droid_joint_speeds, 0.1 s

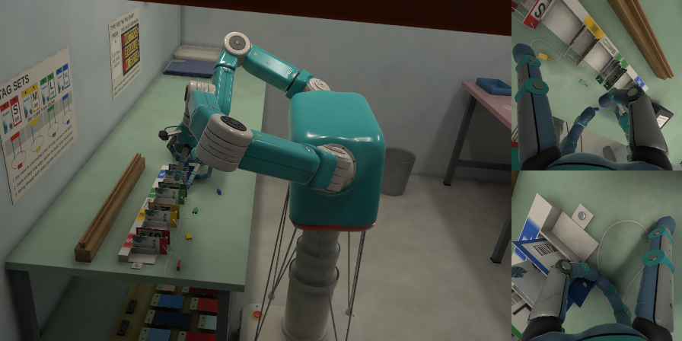R joints 117 39 -116 118 -104 52 114, 441 -104 9, 33 0 -94, -94 12 -33, 0, tips 0 -7 111, 92 0 112, 0 7 111, -96 0 109. L joints 109 61 -79 116 -77 75 77, 434 125 186, 20 -18 -96, 98 -1 21, 12, tips 0 13 111, 95 0 110, 0 -13 111, -96 0 109. Torso joints 315. Base. Camera 227 1302 788, 0 -89 -46, -100 -5 8

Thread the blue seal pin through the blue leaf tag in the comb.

[0.01, 0.06, -0.01, 0.11, -0.06, 0.01, 0.06, 1.00, 0.000, 0.000, 0.000, -0.017, 0.000, 0.015, 0.000, -0.011, 0.006, 0.011, 0.000, 0.006, 0.00, 0.00, 0.00, 0.00, 0.00, 0.00, 0.00, 0.90, 0.000, 0.000, 0.000, 0.000, 0.000, 0.000, 0.000, 0.000, 0.000, 0.000, 0.000, 0.000, 0.000, 0.000, 0.000, 0.00]
